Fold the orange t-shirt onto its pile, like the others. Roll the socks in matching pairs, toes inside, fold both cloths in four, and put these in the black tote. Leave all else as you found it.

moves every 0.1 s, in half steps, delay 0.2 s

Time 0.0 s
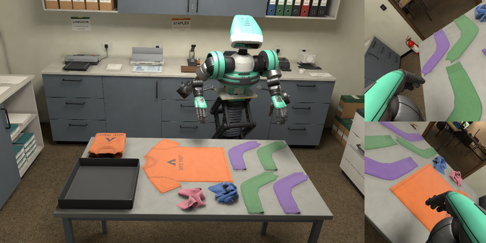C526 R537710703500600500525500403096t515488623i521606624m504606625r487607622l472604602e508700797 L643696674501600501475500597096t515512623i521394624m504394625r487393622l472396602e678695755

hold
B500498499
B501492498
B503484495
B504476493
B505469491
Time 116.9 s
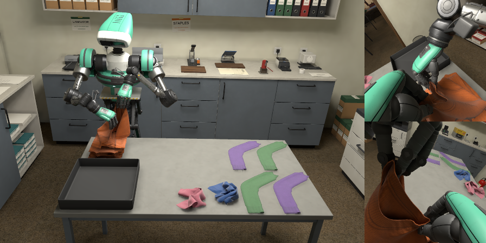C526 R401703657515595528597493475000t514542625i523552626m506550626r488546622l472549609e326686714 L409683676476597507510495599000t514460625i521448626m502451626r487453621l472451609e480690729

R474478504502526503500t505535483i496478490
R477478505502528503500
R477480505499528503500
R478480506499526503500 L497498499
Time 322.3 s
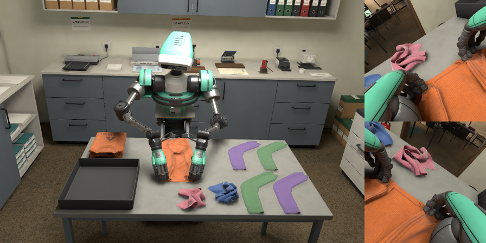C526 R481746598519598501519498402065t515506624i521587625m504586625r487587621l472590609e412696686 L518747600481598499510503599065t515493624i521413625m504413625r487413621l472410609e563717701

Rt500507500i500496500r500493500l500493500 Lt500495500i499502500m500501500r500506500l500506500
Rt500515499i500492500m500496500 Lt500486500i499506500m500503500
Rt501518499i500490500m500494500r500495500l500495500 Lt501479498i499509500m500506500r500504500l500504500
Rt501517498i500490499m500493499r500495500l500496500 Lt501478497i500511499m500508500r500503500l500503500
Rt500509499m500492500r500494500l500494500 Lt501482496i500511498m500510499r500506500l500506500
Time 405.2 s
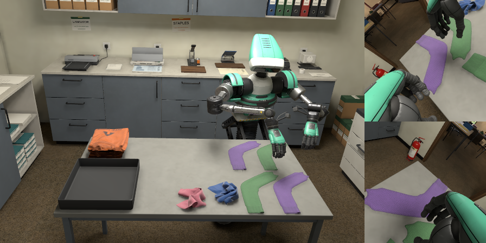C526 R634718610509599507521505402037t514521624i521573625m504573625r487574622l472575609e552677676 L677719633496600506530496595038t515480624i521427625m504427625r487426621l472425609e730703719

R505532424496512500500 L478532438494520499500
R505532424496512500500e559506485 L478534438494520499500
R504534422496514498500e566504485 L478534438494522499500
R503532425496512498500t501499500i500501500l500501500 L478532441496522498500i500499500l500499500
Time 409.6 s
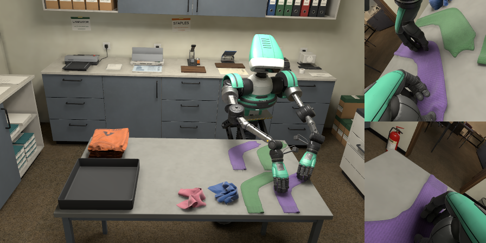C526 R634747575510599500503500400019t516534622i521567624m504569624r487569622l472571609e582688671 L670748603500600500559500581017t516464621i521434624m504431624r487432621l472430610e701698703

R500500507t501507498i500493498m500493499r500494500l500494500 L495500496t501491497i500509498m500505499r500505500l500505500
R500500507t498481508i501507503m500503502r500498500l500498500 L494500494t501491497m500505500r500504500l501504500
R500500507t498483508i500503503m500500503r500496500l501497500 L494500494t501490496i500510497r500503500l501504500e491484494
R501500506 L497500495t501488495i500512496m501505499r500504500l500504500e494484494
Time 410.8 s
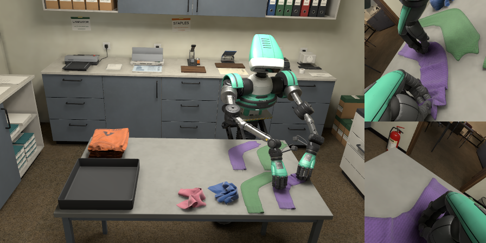C526 R634747578510599500503500400000t516547621i521555624m504555624r487554622l472557609e578688671 L668748601500600500559500581000t518453620i521440625m504441624r487444622l472442610e696692701

Ri499488495 Lt501483492r500502500
Ri499487495m501494498r500499500l500499500 Li499517494
Rt504517491
Ri499486494 Lm501507498
Rm500494497r500499500l500499500 Lt502482491r500501500l500501500
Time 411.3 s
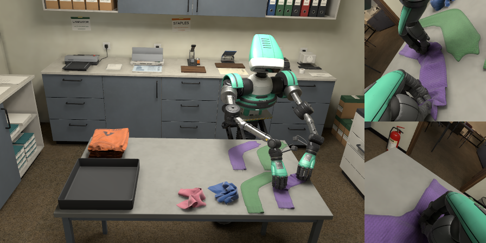C526 R634747578510599500503500400000t515550620i521556625m504555624r487553622l472555609e578688671 L667748601500600500559500581000t517454620i520440625m504442624r487446622l472444610e696692701

Li500518493
Lm500507497
Lt501481491r500501500l500501500
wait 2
R500496500 L499500503m501508497
R500490500 L499494503
R501482497 L500486500t501480490r500501500l500501500e512490500
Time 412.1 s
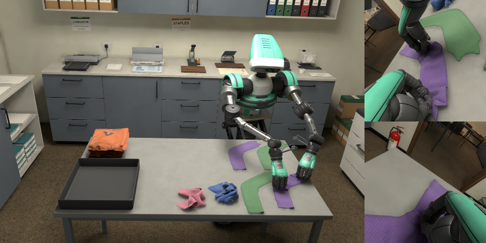C526 R634747578510599500503500400000t514551620i521556625m504554624r487552622l472554609e578688671 L667748601500600500559500581000t518454621i522440626m504443625r487448622l472445610e696692701

R500476500 L500478500i498519492m500508496e513484499
R500476500 L501474502
R498478501 L499476503
R500482500 L498482501
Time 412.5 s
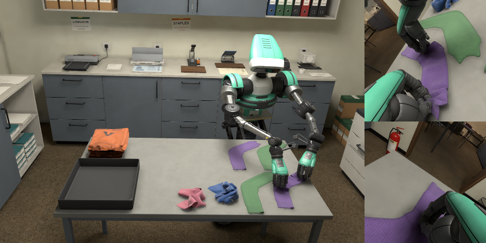C526 R634743578511599500503500400000t514551620i521556625m504554624r487552622l472554609e577687671 L668745601500600500559500581000t517454621i520440626m504444625r487448622l472446610e698691701

R500486500 L500486500
hold
hold
hold
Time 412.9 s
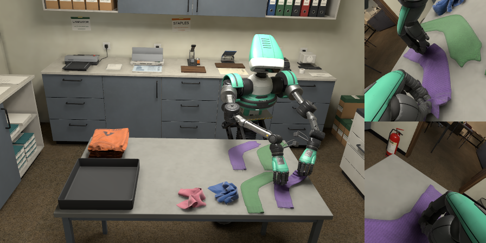C526 R634740578511599500503500400000t514551620i521556625m504554624r487552622l472554609e577686671 L667741601500600500559500581000t517454621i519440626m504444625r487448622l472446610e700689701

hold
hold
R498500501
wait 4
Rt504515493i500487495
Rt502504499i500492498m500497499r500502500l500502500
R502500499t501488503i500501500m500504500r500507500l501506500
R501500497t501483504i499504500m500506501r500508500l500507500
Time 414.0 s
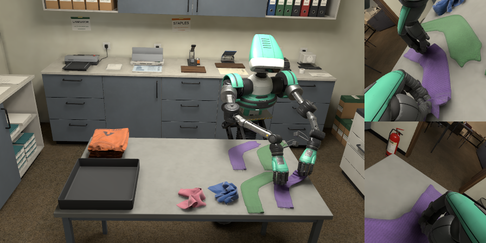C526 R634740578510599500503500400000t514551620i522556625m504554624r487552622l472554609e576686671 L667741601500600500559500581000t517454621i519440626m504444625r487448622l472446610e700689701

R501498497t500484503i500505500m500507501r500507500l500506500
R501498497t500488502i500507501m500507501r500507500l500507500
R501498497
R501500497t500494500i500506500m500506500r500506500l500507500
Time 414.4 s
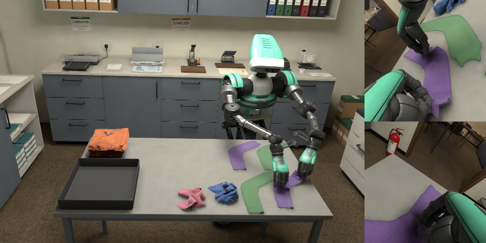C526 R634740578510599500503500400008t515536624i521559625m504559625r487560622l472561609e577686671 L667741601500600500559500581000t517454621i519440626m504444625r487448622l472446610e700689701

R502500496i500504500l500504500
Rt500493500i500507500m500506500r500507500l500507500
R501498497t500496500i500503500m500503500r500503500l500503500
R501498497t500493500i500507500m500507500r500507500l500507500
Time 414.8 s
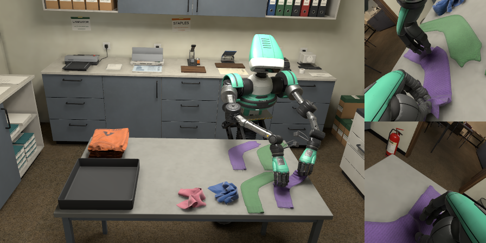C526 R634740577511599500503500400023t515528624i521566625m504566625r487567622l472569609e578686671 L667741601500600500559500581000t517454621i519440626m504444625r487448622l472446610e700689701

R501498497t500496500i500503500m500504500r500503500l500503500
Rt500494500i500506500m500506500r500506500l500506500
hold
R500500500
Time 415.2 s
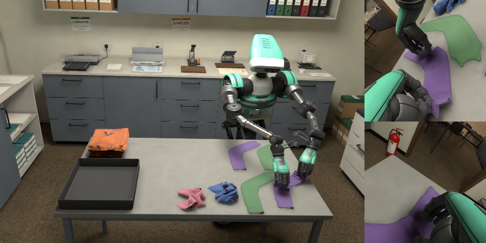C526 R634740576510599500503500400036t515521624i521573625m504573625r487573622l472575609e579686671 L667741601500600500559500581000t517454621i519440626m504444625r487448622l472446610e700689701

hold
hold
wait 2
R500504500
R500510500
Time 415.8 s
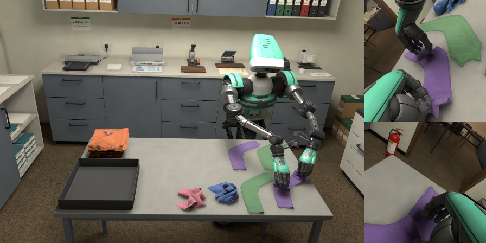C526 R634740576511599500503500400044t515518624i521576625m504576625r487577622l472579609e580686671 L667741601500600500559500581000t517454621i519440626m504444625r487448622l472446610e700689701

R501516502
R501518502
R500518500
R500516500
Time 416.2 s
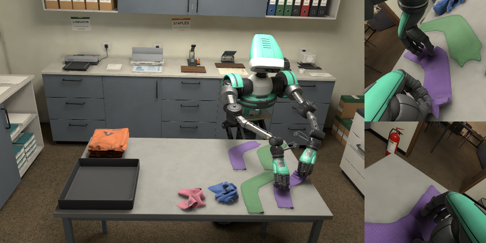C526 R634743576511599500503500400044t515518624i521576625m504576625r487577622l472579609e580687671 L667741601500600500559500581000t517454621i519440626m504444625r487448622l472446610e700689701

R500514500
R498512501e500498500
R498508501
R500504500
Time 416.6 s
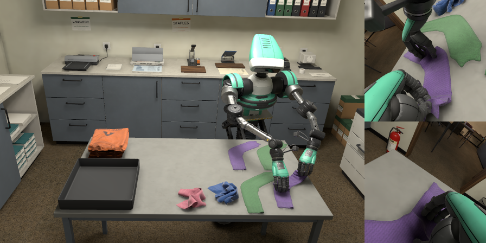C526 R634746576511599500503500400044t515518624i521576625m504576625r487577622l472579609e581688671 L667741601500600500559500581000t517454621i519440626m504444625r487448622l472446610e700689701

hold
hold
R499502503t500503500i500497500m500498501r500497500l500498500
R499502506t501506499m500499500r500494500l500494500
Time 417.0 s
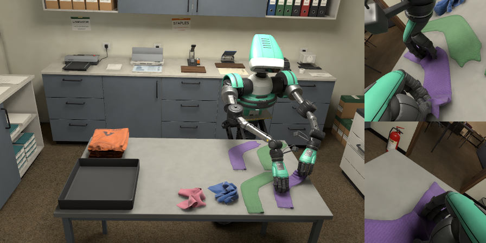C526 R634747576511599500503500400044t515518624i521576625m504576625r487577622l472579609e581688671 L667741601500600500559500581000t517454621i519440626m504444625r487448622l472446610e700689701

R499502506t502518497i500491499m500496500
R499504506t502528492i499486497m500493498r500496500l500496500
R500502504t502528491i499485496m500491498r500497500l500497500
R501502506t502519493i499488497m500492499r500495500l500495500
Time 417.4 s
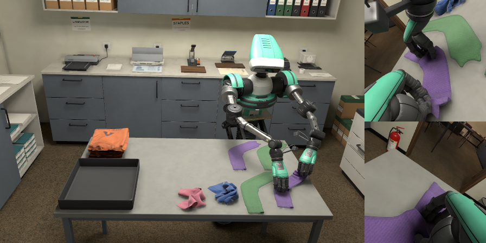C526 R634747577510599500503500400020t516534621i521567624m504572624r487571622l472573609e580688671 L667741601500600500559500581000t517454621i519440626m504444625r487448622l472446610e700689701

Rt501510497i500492498m500493499r500494500l500494500
R499500506t501509497i500491498m500494500r500495500l500495500
R499500506t501511496i500489497m500495499r500495500l501495500
R499502506t501511495i500488496m500495499r500496500l501496500
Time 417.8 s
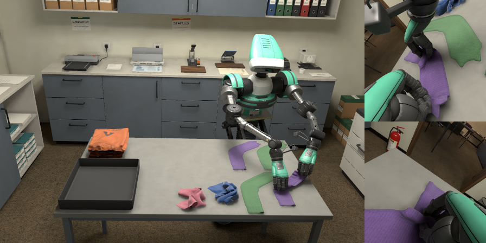C526 R634747578510599500503500400001t517546618i520562623m504564623r487565622l472568610e579688671 L667741601500600500559500581000t517454621i519440626m504444625r487448622l472446610e700689701

R500502504t501512495i500487496m500495499r500496500l500496500
R500502504t501513494
Ri499486496m501495499r500498500
Rt501514494m501495499r500498500l500498500
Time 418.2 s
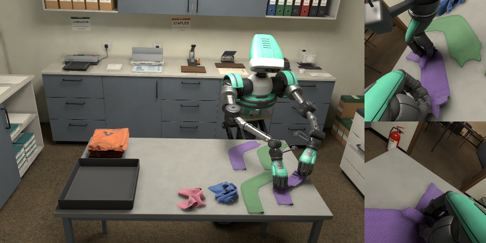C526 R634747579510599500503500400000t517546619i521562624m504561623r487560621l472562610e578688671 L667741601500600500559500581000t517454621i519440626m504444625r487448622l472446610e700689701

Ri499485495m500494498
Rt501515493i500484495l500498500
Rm500494498r500498500
Rt501516492l500499500
Ri499484494l500499500
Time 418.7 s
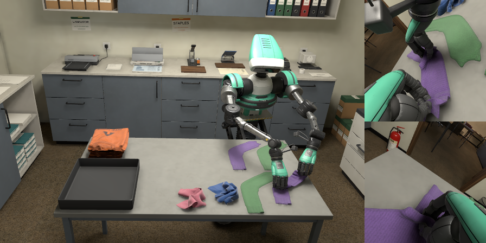C526 R634747579511599500503500400000t517546620i521561625m504560624r487558621l472560610e578688671 L667741601500600500559500581000t517454621i519440626m504444625r487448622l472446610e700689701

Rt501517492i499483494m500494498r500499500
hold
Rl501499500
Rt501518492m501493498r500499500
Rt501518491l500499500
Ri498482493
Rm500493497r500499500l500499500
hold
R498498501t501518491 L502498499
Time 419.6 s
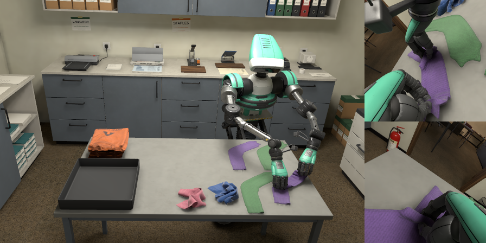C526 R634747579511599500503500400000t518546621i522562626m504559624r487555622l472557610e577688671 L667741601500600500559500581000t517454621i519440626m504444625r487448622l472446610e700689701

R498492501 L500494500
R500482500 L500490500
R500474500 L500488500
R501472502 L500488500
R501474502 L500488500
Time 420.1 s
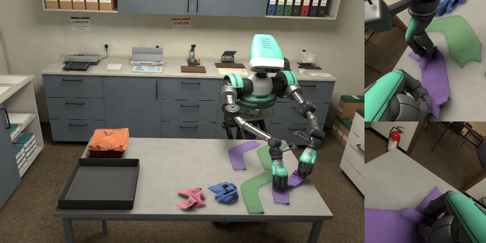C526 R634745579510599500503500400000t518546621i522562626m504559624r487555622l473557609e577687671 L667740601500600500559500581000t517454621i519440626m504444625r487448622l472446610e700689701

R500474500 L500488500
R500474500 L500490500
R500476500 L501490502
R500476500 L499488503
